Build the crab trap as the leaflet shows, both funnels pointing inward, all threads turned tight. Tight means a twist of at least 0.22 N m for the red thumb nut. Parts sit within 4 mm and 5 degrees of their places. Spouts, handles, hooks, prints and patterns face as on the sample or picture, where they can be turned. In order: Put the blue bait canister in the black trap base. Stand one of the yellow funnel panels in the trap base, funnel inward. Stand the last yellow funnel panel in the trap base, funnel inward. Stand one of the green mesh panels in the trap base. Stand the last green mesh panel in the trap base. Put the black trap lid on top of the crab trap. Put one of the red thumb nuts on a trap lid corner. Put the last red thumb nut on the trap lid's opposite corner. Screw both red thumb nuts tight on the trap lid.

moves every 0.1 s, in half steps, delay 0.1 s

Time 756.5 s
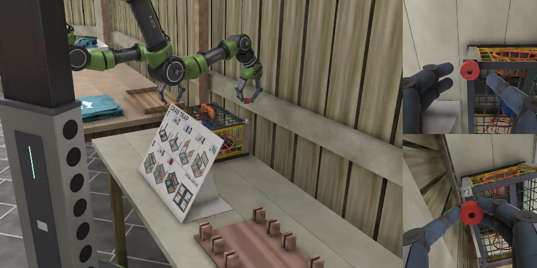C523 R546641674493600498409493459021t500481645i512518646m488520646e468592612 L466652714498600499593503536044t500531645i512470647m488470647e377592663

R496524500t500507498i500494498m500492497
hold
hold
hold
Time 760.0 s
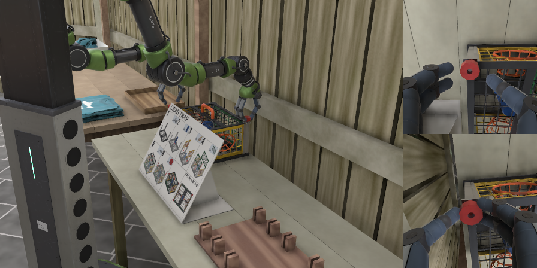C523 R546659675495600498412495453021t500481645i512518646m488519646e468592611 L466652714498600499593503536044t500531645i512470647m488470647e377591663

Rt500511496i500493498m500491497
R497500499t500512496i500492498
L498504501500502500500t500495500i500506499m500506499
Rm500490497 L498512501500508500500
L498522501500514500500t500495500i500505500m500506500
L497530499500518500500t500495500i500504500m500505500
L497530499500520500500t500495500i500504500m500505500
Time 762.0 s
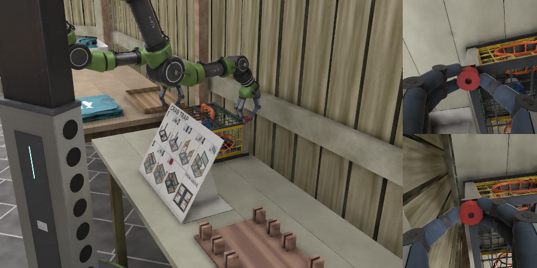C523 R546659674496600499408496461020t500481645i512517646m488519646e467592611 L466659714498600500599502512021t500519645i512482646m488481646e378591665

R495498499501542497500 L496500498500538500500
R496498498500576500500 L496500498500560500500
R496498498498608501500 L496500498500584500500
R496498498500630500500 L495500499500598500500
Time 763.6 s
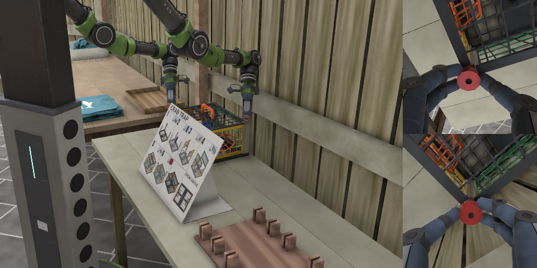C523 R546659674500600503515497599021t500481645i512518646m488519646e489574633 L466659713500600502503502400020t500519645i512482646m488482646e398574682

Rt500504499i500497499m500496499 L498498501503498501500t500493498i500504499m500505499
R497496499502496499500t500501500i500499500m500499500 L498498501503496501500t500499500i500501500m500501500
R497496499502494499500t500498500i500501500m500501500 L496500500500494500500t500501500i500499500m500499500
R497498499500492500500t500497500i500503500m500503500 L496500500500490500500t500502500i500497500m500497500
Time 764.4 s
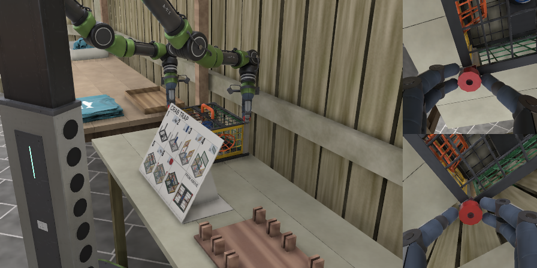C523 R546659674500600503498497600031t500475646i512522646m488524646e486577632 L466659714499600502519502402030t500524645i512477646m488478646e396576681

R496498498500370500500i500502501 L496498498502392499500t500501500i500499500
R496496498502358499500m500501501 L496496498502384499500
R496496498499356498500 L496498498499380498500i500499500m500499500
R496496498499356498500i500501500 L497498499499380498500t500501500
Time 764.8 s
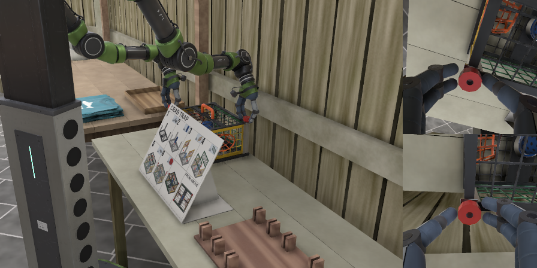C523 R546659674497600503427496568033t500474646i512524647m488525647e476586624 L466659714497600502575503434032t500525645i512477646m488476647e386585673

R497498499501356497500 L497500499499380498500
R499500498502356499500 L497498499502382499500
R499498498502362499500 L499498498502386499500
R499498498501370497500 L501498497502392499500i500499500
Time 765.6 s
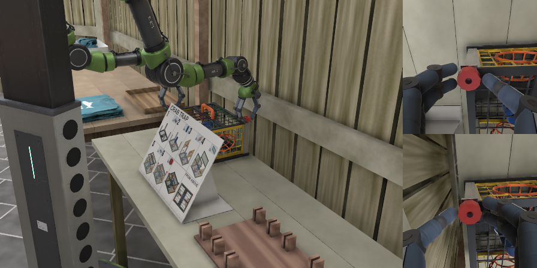C523 R546659674498600499414497449034t500474646i512525647m488525647e467593610 L466659714498600499594502534033t500526645i512475646m488476647e377591663

hold
R496498498500502500500t500502500i500498500m500498500 L496498498t500498500i500501500m500502500
Rt500505500i500495500m500495500 L496498498500502500500t500495500i500504500m500505500
R496498498500504500500t500505500m500495500 L496498498500504500500
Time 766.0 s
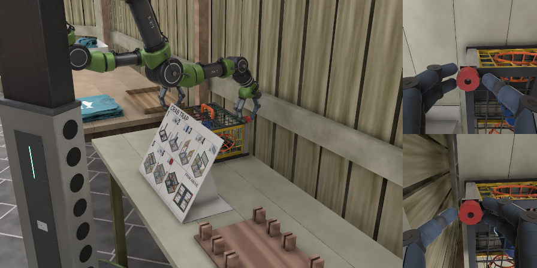C523 R546659674498600499414497450030t500476646i512523647m488523647e467593610 L466659714498600499594502534030t500524645i512476646m488477647e377591663

R497498499500504500500t500505500i500495500m500495500 L496498498500506500500t500495500i500504500m500505500
R497498499500510500500t500501500i500495500m500495500 L496498500500510500500t500499500i500504500m500505500
R497498499500520500500i500495500m500495500 L497498499500516500500i500504501m500501500
R495498499500554500500t500502499i500499499m500499499 L497500499500524500500
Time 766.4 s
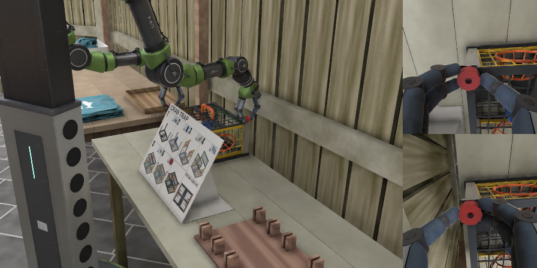C523 R546659674497600499411497455024t500478646i512518647m488519647e467593610 L466659714497600499596503529025t500522646i512480647m488481647e377591663

R496498498498588501500t500512496i500494497m500494497 L497500499500530500500t500494498i500502499m500504498
R497498499498618501500t500521492i500488495m500488495 L497500499500534500500t500486495i500508497m500511497
R497498499500636500500t500526488i500484494m500483493 L497498499500538500500t500482493i500512495m500514495
R497496499499644498500t500524489 L497498499499540498500
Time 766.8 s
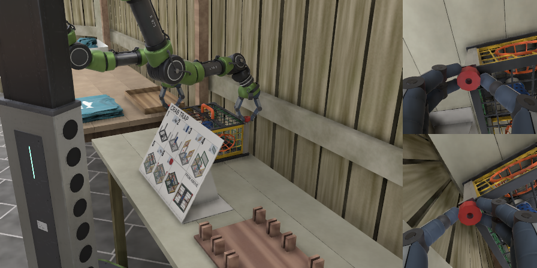C523 R546659674496600501401496513020t500480645i512517646m488517646e469591616 L466659714497600500599503510021t500520645i512481646m488482646e378591665

R496496498499646498500 L496498500499542498500i500513495m500514495
R495496499497646499500 L497498499499542498500t500482493i500514495m500515495
R495496499497646499500 L497498499500542500500t500481492i500515494m500515494
R496496500497648499500 L497498499500540500500t500478491i500517494m500517494
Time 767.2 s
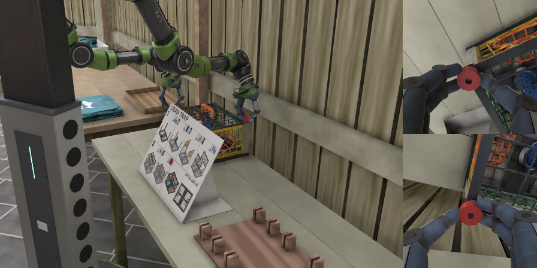C523 R546659674498600504446496584019t500481645i512517646m488517646e478584626 L466659714497600500599503485021t500520645i512481646m488483646e379589667

R496494500498646501500 L497498499500540500500i500517493m500517493
R496494498498612501500 L497496499499530498500
R496494498498564501500 L497496499499518498500
R496494498498526501500
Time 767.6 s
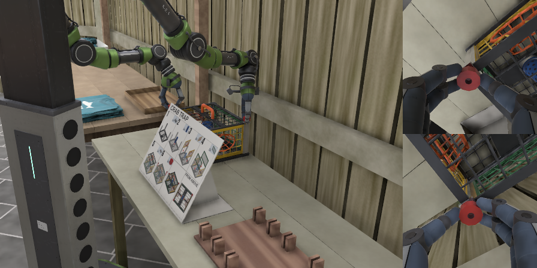C523 R546659674501600503511497599019t500481645i512517646m488517646e488575633 L466659714498600500594502466020t500519645i512481646m488483646e381588669

hold
hold
L496498500502510499500
L496498500502528499500
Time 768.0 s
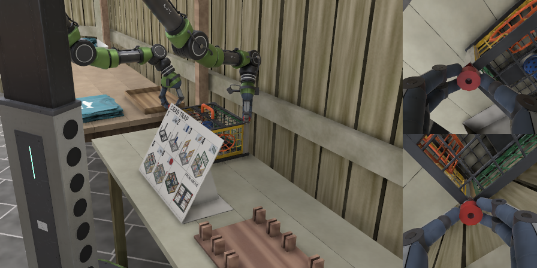C523 R546659674501600503515497599019t500481645i512517646m488517646e488575633 L466659714498600501593502464020t500519645i512481646m488483646e381588669

L496498500501568502500
L496498500500598500500
L497496499500586500500
L498496501499550498500
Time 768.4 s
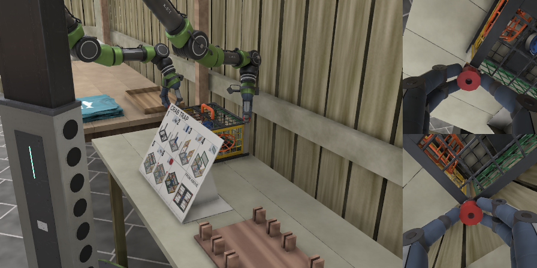C523 R546659674500600503515497599019t500481644i512517646m488517646e488575633 L466659713498600502569503427020t500519645i512482646m488483646e386584674

hold
hold
hold
L498496501500510500500
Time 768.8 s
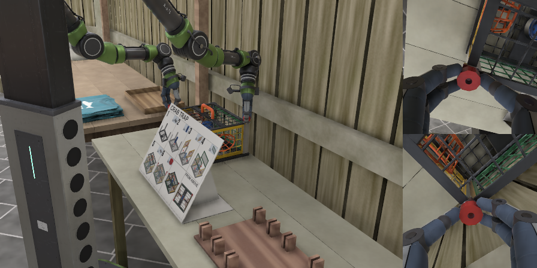C523 R546659674501600503515497599019t500481644i512517646m488517646e488575633 L466659713499600502563502422020t500519645i512482646m488483646e388583675

L498496501500524500500
L497496502500548500500
L497496499500564500500
L497496499500554500500
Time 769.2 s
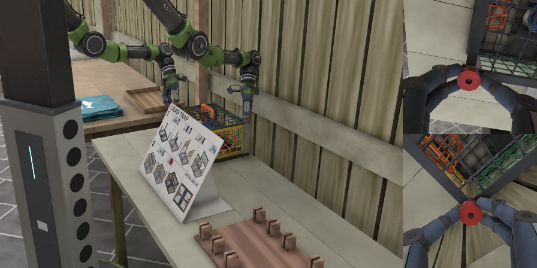C523 R546659674501600503515497599019t500481644i512517646m488517646e488575633 L466659713499600502544502410020t500519645i512482646m488483646e391580678

hold
hold
hold
hold
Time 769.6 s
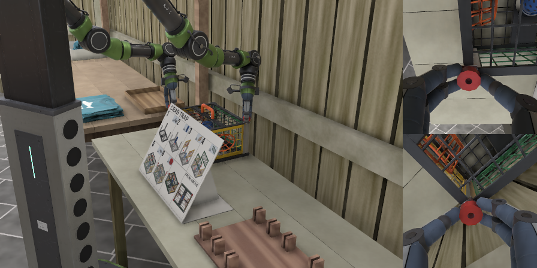C523 R546659674501600503515497599019t500481644i512517646m488517646e488575633 L465659713499600502531502405020t500519645i512482646m488483646e393578679

L498496501502512499500
L498496501502524499500
L498496501500540500500
Rt500521491i500483494 L498496501500548500500
L498496501500538500500
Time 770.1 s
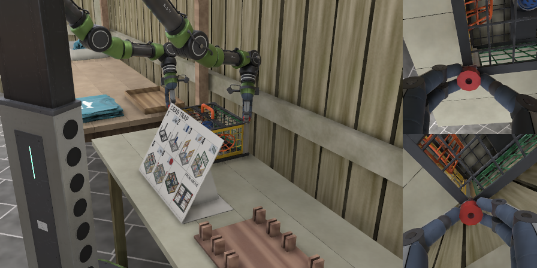C523 R546659674501600503515497599019t500481644i512517646m488517646e488575633 L465659713499600502517502401020t500520645i512482646m488483646e397575681

hold
hold
hold
hold
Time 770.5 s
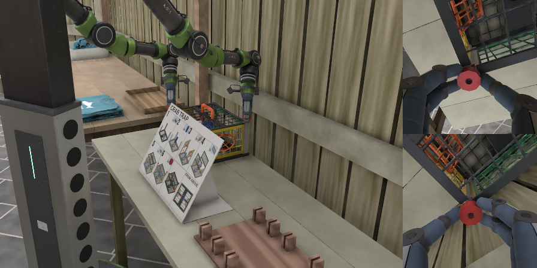C523 R546659674501600503515497599019t500481645i512517646m488517646e488575633 L465659713500600502504502400020t500520645i512482646m488483646e399574682

L496498498
hold
hold
hold
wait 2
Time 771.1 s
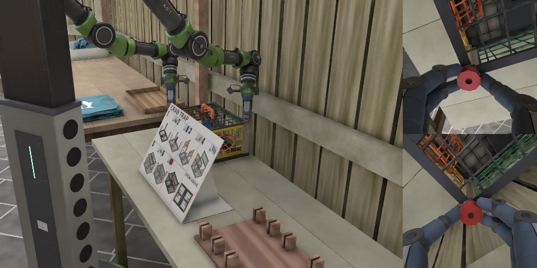C523 R546659674501600503515497599019t500481645i512517646m488517646e488575633 L465659713500600502504502400020t500519645i512482646m488483646e398574681

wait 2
R497494499500498500500t500515495i500488496m500488496 L497496499t500485494i500513495m500512496
R497494499500496500500t500505499i500496499m500496499 L498496501500498500500t500495499i500504499m500503499
R497496499500494500500t500499500i500501500m500501500 L498496501500494500500t500501500i500499500m500499500
R496496498500492500500t500498500i500502500m500502500 L498496501500492500500t500502500i500498500m500498500
R496496498500488500500t500497499i500503500m500503500 L498498501502488499500t500503500i500497500m500497500
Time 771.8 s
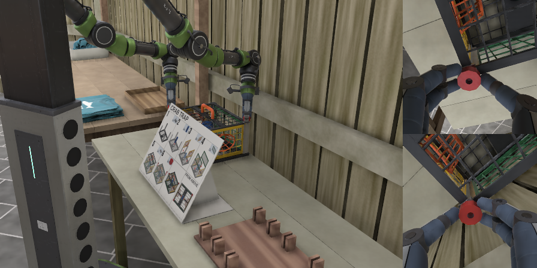C523 R546659674500600503512497599024t500478645i512519646m488519646e488575633 L465659714499600502506502400025t500522645i512480646m488481646e398574682

R497496499500476500500i500503500m500504500 L497498499502478499500i500496500m500497500
R497498499500440500500i500503500 L497498499500448500500i500497500
R497498499500400500500 L497498499499416498500t500501499
R495498499500370500500t500499501i500503500m500502500 L495498499499392498500
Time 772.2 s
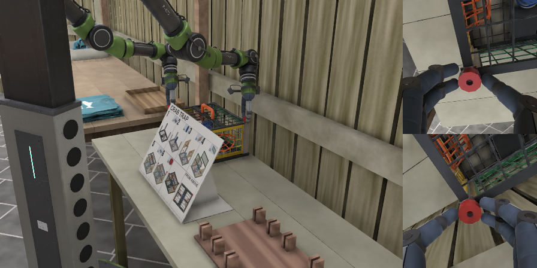C523 R546659674499600503482496598029t500476644i512522646m488522646e484579631 L466659714499600503532503405030t500524645i512477646m488479646e394578679

R496496498501360497500t500499501 L495498499501382497500t500501500m500498500
R496496498501356497500t500499501 L496498498500380500500i500499500m500497500
R498498497501356497500t500499500m500501500 L498498497500380500500
R499498498499354498500 L499498498500380500500
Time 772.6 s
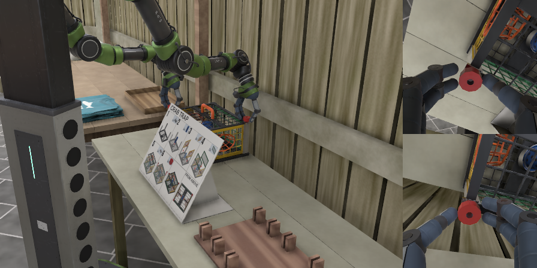C523 R546659674496600502414496551032t500475645i512524646m488524646e473588621 L465659714497600501586503449032t500525645i512476646m488476646e384586671

R499498498499356498500 L499498498502382499500
R499498498501362497500 L499498498501386497500
R499498498502370499500 L499498498501392497500
R500496500503402498500 L499498498501418497500t500501500
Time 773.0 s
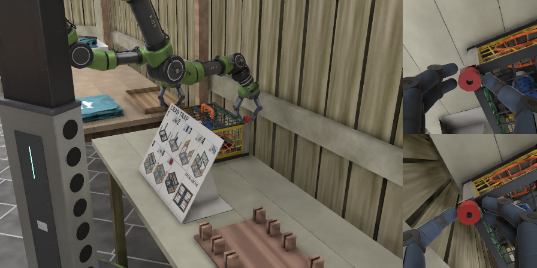C523 R546659674496600498404496472033t500474645i512524646m488524646e467592612 L465659714497600499599503514033t500525645i512476646m488476646e378591665

R500496500502444496500
hold
L497498499500496500500
hold
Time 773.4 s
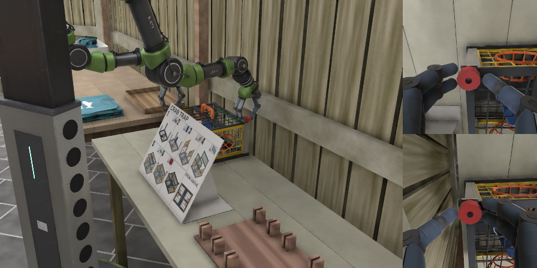C523 R546659675498600499414497449033t500474645i512524646m488524646e467593610 L466659714498600499594503534034t500526645i512476646m488476646e377591663

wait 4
R496498498
hold
hold
hold
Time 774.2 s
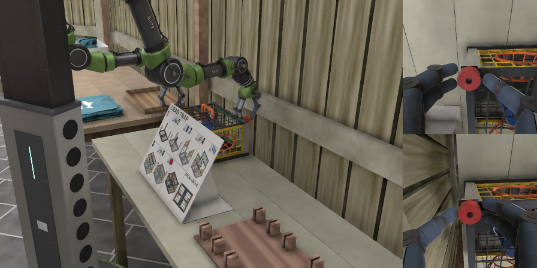C523 R546659674498600499414497449033t500474645i512524646m488524646e466593610 L466659714498600499594503534034t500526645i512476646m488476646e377591663

Rt500504500i500495500m500496500 Lt500496500i500504500m500504500
R499498498500502500500 L497500499500502500500
R499498498500504500500t500504500i500495500m500496500 L497500499500504500500t500496500m500504500
R499498498500506500500t500499500i500495500m500496500 L497500499500506500500t500496500i500504500m500504500
R497498499500510500500i500495500m500496500 L497498499502510499500t500496500i500504500m500504500
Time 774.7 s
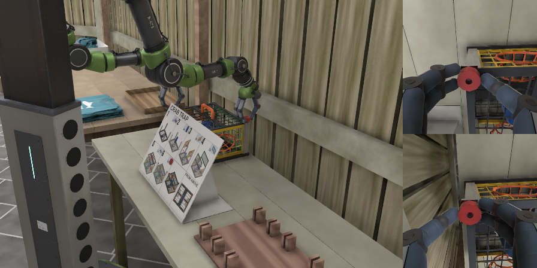C523 R546659674498600499413497451025t500477645i512519647m488520646e467593610 L466659714497600499595503532025t500522645i512480646m488479646e377591663

R497498499500520500500i500498500m500496500 L497498499502516499500t500501500m500499500
R497498499500552500500i500501500m500495500 L496498498500522500500i500501500m500499500
R497498499500588500500t500501500i500498500m500499500 L497498499500528500500t500491497i500505498m500507498
R497498499500618500500t500511497i500492497m500493497 L499498498500534500500t500483494i500511496m500513496
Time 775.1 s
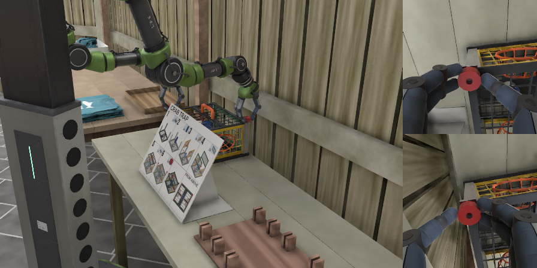C523 R546659674497600499403496475025t500475645i512518647m488517647e467592612 L466659714497600500598503521024t500522645i512482646m488480646e377591664

R499498498500636500500t500516495i500487496m500490496 L499498498500536500500t500485495i500510497m500511497
R499498498499644498500t500514495i500490496 L497498499499538498500t500485494i500511496m500512496
R499496498499646498500t500515495i500489496m500489496 L496498498499538498500
R499496498499646498500t500517494i500487495m500487495 L497498499499540498500
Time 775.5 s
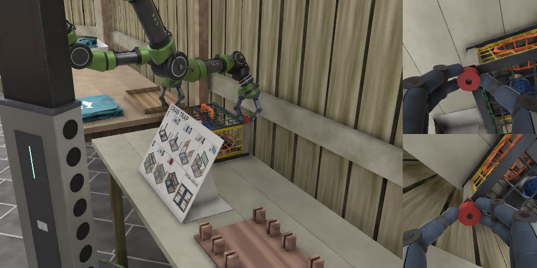C523 R546659674497600502416496554021t500478645i512516646m488517646e473588621 L466659714498600500600502499021t500520645i512483646m488481646e378590666

R499496498499646498500t500519493i500485494m500485494 L496498498500540500500t500483494i500512496m500514495
R499496498498646501500t500520491i500483493m500483493 L496498498500540500500t500482492i500513495m500515494
R498496497498644501500t500521491 L496498498500538500500t500481492i500514495m500516494
R498494497498612501500 L497498499500528500500t500479491i500515494m500517494
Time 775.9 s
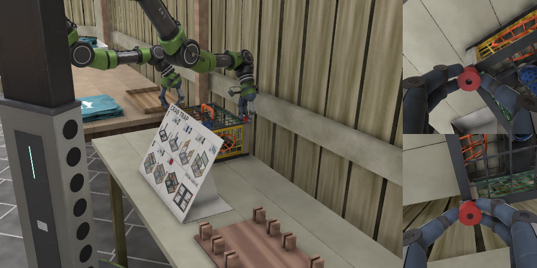C523 R546659674500600504486496599021t500479644i512516646m488517646e484578631 L466659714498600501597502476020t500520644i512483646m488482646e380589668

R498494497498566501500t500520492 L497496499500516500500
Li500515494
L496496498t500479491
hold
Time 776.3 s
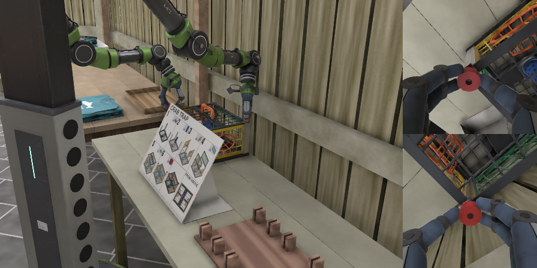C523 R546659674500600502515498599021t500479644i512516646m488517646e488574633 L466659714498600501595503469020t500520644i512483646m488482646e381589668

hold
L496498498500508500500
L496498498500520500500
L496498498500550500500
L496498498500580500500
